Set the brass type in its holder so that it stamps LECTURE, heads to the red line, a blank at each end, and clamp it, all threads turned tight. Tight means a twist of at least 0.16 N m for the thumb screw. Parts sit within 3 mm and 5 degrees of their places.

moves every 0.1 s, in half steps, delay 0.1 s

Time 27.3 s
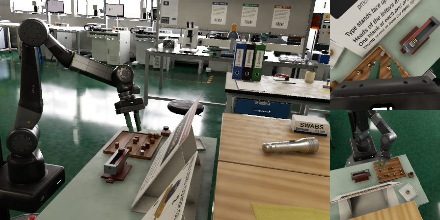C519 R479618537531589467427500432026e379527547

R532498600501420497500
R532500600501420497500
R530504601502420499500
R527514598502422499500
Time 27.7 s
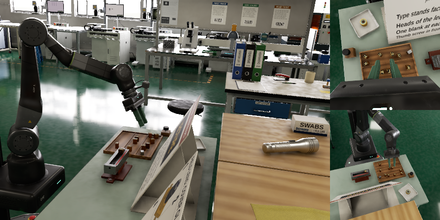C519 R486618558545589489477500403026e378527549

R520536572501442497500
R511556542502466499500
R504552519502484499500
R500534504
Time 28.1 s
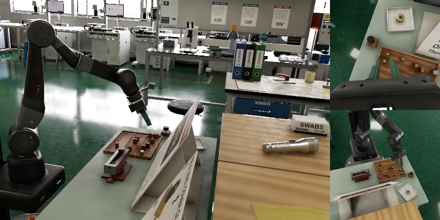C519 R490625574546588509519500402026e384528552

R497516499
hold
hold
hold
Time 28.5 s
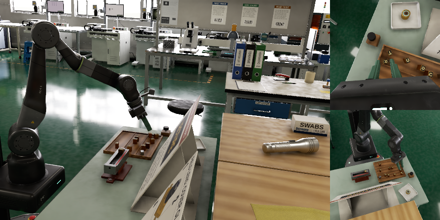C519 R490630574546588510521500402026e387529553

hold
R498512497501500502500
R498526497
R498530497
R499524498
